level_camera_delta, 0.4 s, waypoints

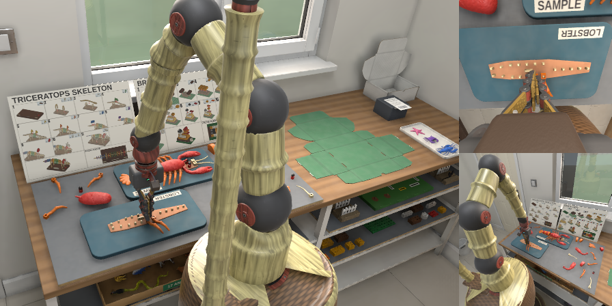R -173 934 1021, 0 100 0, 88 0 48, 0. Base. Camera 1000, 5 56 83, 100 -9 0

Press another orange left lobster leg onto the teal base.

R499509504500500500501 B500500500
